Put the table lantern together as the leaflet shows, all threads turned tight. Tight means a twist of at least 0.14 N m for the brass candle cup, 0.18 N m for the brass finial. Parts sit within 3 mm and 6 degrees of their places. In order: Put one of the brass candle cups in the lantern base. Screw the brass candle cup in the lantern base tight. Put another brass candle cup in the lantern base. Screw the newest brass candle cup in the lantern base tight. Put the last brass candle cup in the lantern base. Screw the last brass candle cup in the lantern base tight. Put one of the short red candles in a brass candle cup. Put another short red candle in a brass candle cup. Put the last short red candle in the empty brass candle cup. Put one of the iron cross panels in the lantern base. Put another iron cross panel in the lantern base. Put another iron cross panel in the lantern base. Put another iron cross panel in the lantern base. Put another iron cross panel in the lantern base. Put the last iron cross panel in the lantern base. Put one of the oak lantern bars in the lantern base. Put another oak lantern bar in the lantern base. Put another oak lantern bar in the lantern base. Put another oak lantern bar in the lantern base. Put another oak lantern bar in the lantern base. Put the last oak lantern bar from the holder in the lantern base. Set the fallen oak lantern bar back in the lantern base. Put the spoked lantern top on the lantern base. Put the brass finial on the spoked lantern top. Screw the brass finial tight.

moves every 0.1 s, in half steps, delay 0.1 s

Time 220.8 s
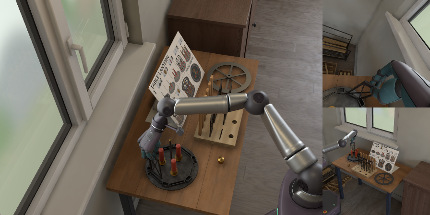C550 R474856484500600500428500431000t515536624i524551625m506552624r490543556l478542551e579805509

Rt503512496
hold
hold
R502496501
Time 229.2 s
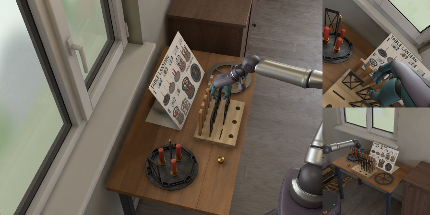C550 R552848557500600500402500521020t515529625i524565626m507564625r490540566l479539560e655787508

R529546524501510498500
hold
hold
R501500498
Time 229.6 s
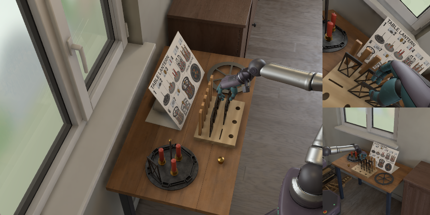C550 R559858563500600499404500529020t515529625i524565626m507564625r490540566l479539560e658790509

hold
hold
R499506497t500506500i500494500m500495500
R498516499
R498524499t500505500i499494500m500495500
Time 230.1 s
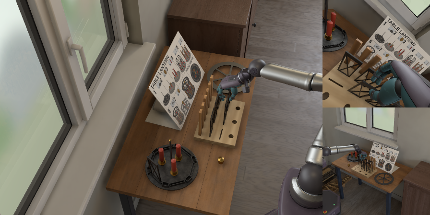C550 R559859563500600500404500529015t515532625i524562626m507561625r490540566l479539560e658790509

R500524500t500505500i499494500m500495500
R501516498502500501500t500505500i500494500m500495500
Rt500505500i500493500m500495500
Rt500500499i500497499m500495500
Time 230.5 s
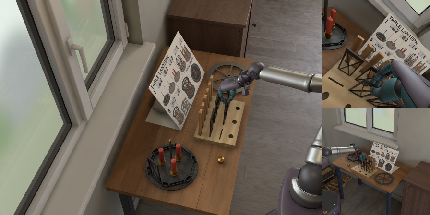C550 R559863564500600500404500529003t515537625i524555626m507555625r490540566l479539560e657792510

Rt500505498i499496498m500499499
Rt501511496i499495497m499498498r500500498l500500498
R501498498t502518494i499496497m499497497r500500497l501500497
R501490498t502519494m499496498r500500497
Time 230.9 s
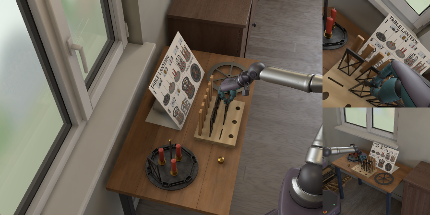C550 R559863564500600500404500530001t515536625i524551626m506553624r490540565l478539558e658792509

R499478497i498493497m500495498r500500497l501501497e503500499
R499454497t502515495i498491496m500493497r500500497
R500436496i497490496r500500497l500500498
R499434491500502500500r500500497l500500498
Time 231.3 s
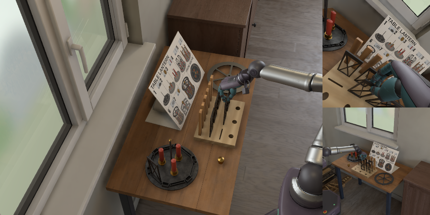C550 R559858564500600500404500530000t515539624i525554626m506554625r490540561l479540555e658792509

R495448479500506500500
R484470447500514500500i498491497r500501498l500501498
R469486411500524500500
R457494381500534500500e461388428
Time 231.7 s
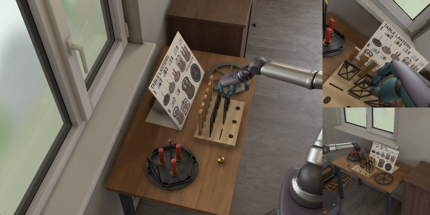C550 R557850558500600500406500534000t515539624i524554626m506554625r490540558l479540553e657785505

R449498365500538500500r500501499l500501499
R442500360500540500500
R437500361500542500500
R433498367500542500500r499501499
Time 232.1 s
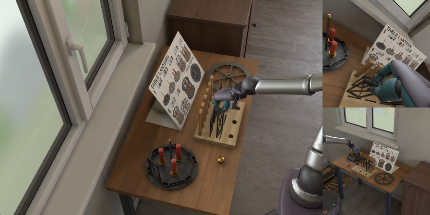C550 R548850535500600500416500555000t515539624i524553626m506554625r490541557l478541552e647763490

R429496372499542502500e370420376
R423494381499542502500e392454406
R417494385499542502500e411478441
R409496391499542502500e417496475
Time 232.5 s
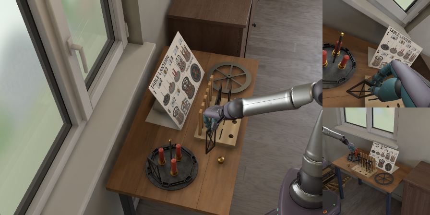C550 R535850513500600500432500574000t515539624i524553626m506554625r490542556l478541551e624747469

R400496391499542502500e413510503
R392498395500542500500e401524524
R388498395500542500500e386536529
R389504402500540500500e377546526
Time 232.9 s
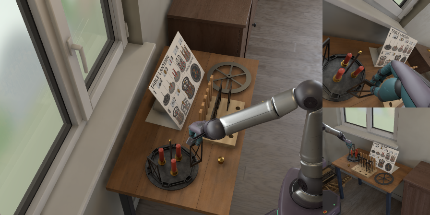C550 R518850495500600500453500588000t515539624i524553626m506554625r490542556l478541551e609748467

R397510412500538500500e375552514
R420522433500530500500e395548507
R451530456500518500500e424538503
R478524479
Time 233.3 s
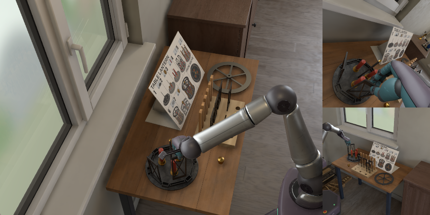C550 R500853480500600500473500596000t515539624i524553626m506554625r490542556l478541551e588756470

R494512493501504503500
hold
R502500501
hold
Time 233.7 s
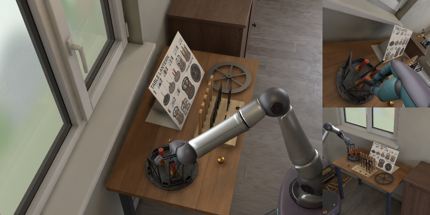C550 R498855479500600501476499597000t515539624i524553626m506554625r490542556l478541551e582759470

hold
hold
hold
R504498501
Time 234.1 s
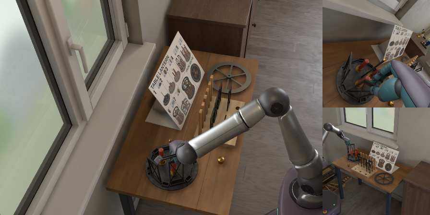C550 R498856479500600501476499597000t515539624i524553626m506554625r490542556l478541551e582759470

hold
hold
hold
R502500501
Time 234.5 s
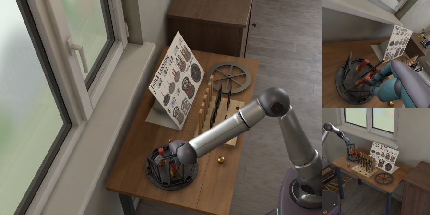C550 R499856479500600500476499597000t515539624i524553626m506554625r490542556l478541551e582759471

R502502501499502497500
R502506501t501514495m499492496r500501499
R502506501501502498500
R502508501501502498500
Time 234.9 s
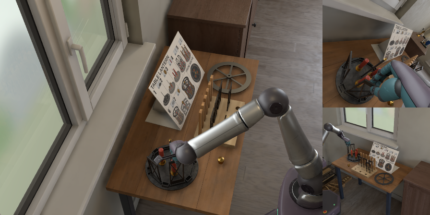C550 R499857479501600500477500597000t515538624i524553626m506554625r490542556l478541551e582759471

R502506501501502498500
R502504501501502498500
hold
hold
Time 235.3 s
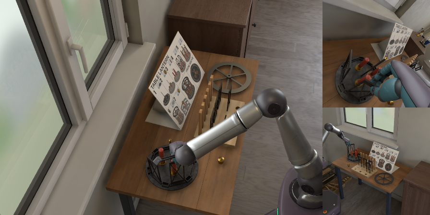C550 R499858479502600501478500597000t515538624i524553626m506554625r490543556l478541551e580760471

hold
R500498500
hold
R499498502
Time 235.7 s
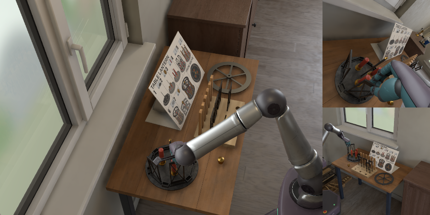C550 R498858479502600501478500597000t515538624i524553626m506554625r490543556l478541551e580760471

R499500502
R499500502500498500500
hold
R502504501
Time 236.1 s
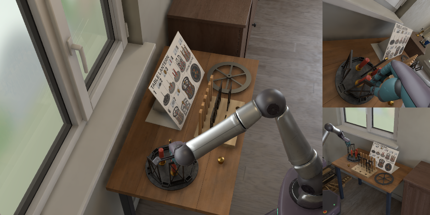C550 R498858479502600501477500597000t515538624i524553626m506554625r490543556l478541551e580760471

R502508501
R502508501
hold
hold
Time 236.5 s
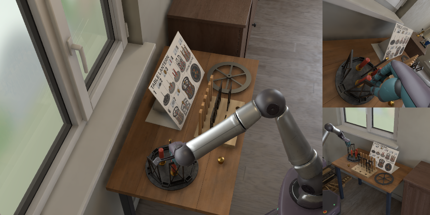C550 R498859479502600501477500597000t514538624i524553626m506553625r490543556l478541551e579761471

R502498501
R503490499
hold
hold
R502494501
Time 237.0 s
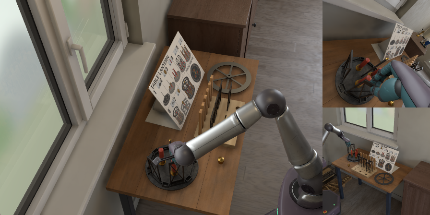C550 R498858479502600501477500597000t514538624i524553626m506554625r490543556l478541551e580760471

R502496501
hold
hold
hold
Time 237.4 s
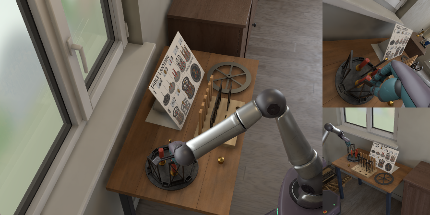C550 R498858479502600501477500597000t514538624i524553626m506554625r490543556l478541551e580760471

R503500499500502500500
hold
hold
hold
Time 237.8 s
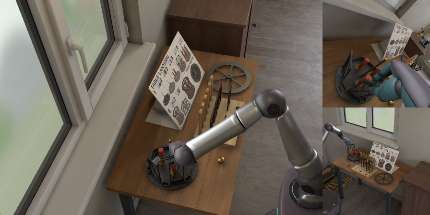C550 R498858479502600501478500597000t514538624i524553626m506554625r490543556l478541551e580760471

R503500499500502500500
R503506499
R501510498
R502508501
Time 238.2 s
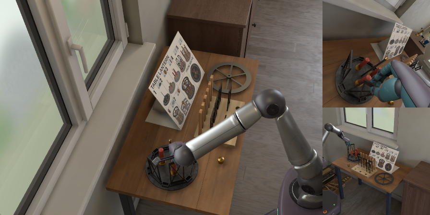C550 R498858479502600501478500598000t514538624i524553626m506554625r490543556l478541551e579761471

R502504501
hold
hold
hold
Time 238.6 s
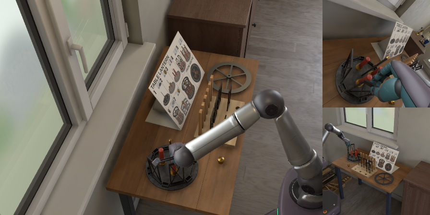C550 R498860479502600501479500598000t514538624i524553626m506554625r490543556l478541551e578761471

R503504499
R504508495
R504512495
R503510497
R504506500
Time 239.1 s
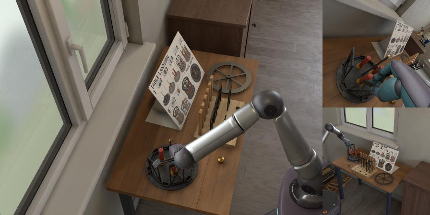C550 R498862478502600501478500598000t514538624i524553626m506554625r490543556l478541551e578762471

Rt503515495i498492497m499492495
hold
hold
R502498501
hold
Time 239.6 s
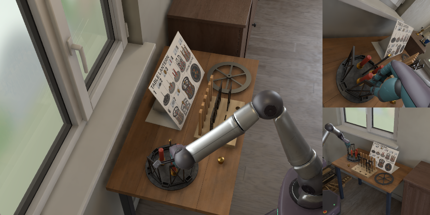C550 R499862478502600501478500598000t515538625i524553626m505553624r490543556l478541551e578762471

hold
Rt501507498i499496499m500496498
Rt499500500i500499500m500500501
Rt500498500i500502500m500502500
Rt500496500i501507501m500504500
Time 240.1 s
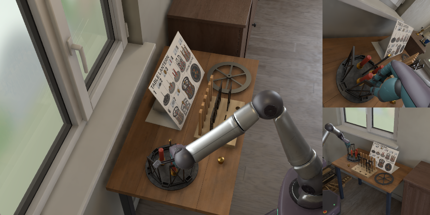C550 R499862478502600501479500598002t514537625i524553626m505554625r490543556l478541551e578762471

Rt501491500i500512500m500511500r500499502l500499502
Rt501481499i500518499m500521500r500497503l500499504
Ri499514499m501517500r500498506l500499503
Rt500490499i500511499m501510500r500499504l501498503
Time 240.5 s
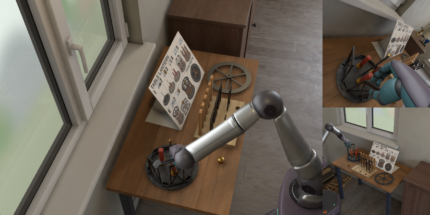C550 R498862478502600501479500598024t515527625i524565626m505566625r490541558l478541553e578762471

Rt500497500l501498503
Rr500500502l501499503
Ri500501500r500500502
Rr500500502l501500502
